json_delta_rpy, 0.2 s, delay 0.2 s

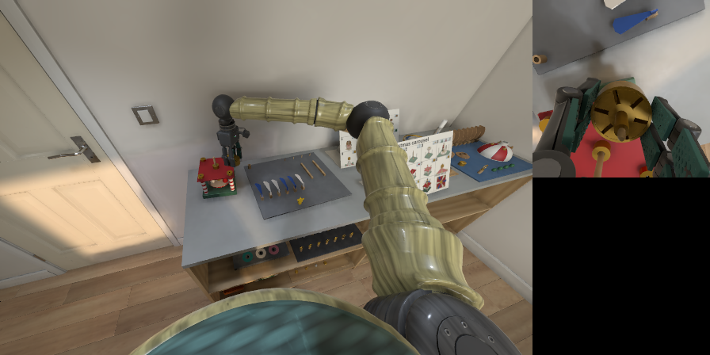R 790 -118 1008, -2 -1 -100, -77 64 1, 56. Base. Head -21 42. Camera 128 -30 1488, 69 -26 -68, -35 -94 0

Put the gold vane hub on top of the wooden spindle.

{"arm": {"position": {"x": 16.1, "y": 17.9, "z": 5.0}, "grip": 0.47}}
